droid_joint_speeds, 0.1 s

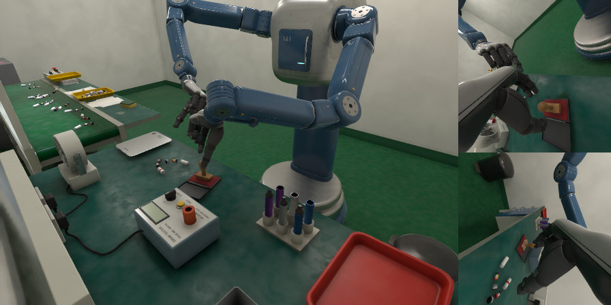R joints 110 43 -136 111 38 2 -4, 744 -92 145, 68 21 -70, -28 96 2, 90, tips 21 -10 177, 22 142 178, 9 61 105, -14 57 94, -31 56 85. L joints 55 18 -35 68 81 -97 -101, 825 87 110, 27 -21 -94, 62 79 0, 75, tips 21 -18 177, 33 -115 178, 9 -114 178, -14 -57 94, -30 -56 85. Torso joints 337. Camera 1307 745 564, -59 -65 -48, -72 69 -5

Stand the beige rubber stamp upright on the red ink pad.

[0.00, 0.00, 0.00, 0.00, 0.00, 0.00, 0.00, 0.34, 0.000, 0.000, 0.000, 0.000, 0.000, 0.000, 0.000, 0.000, 0.000, 0.000, 0.000, 0.000, 0.000, 0.000, 0.000, 0.10, 0.08, 0.08, 0.26, 0.09, -0.19, 0.28, 0.45, 0.000, 0.000, 0.000, 0.000, 0.000, 0.000, 0.000, 0.000, 0.000, 0.000, 0.000, 0.000, 0.000, 0.000, 0.000, 0.000]
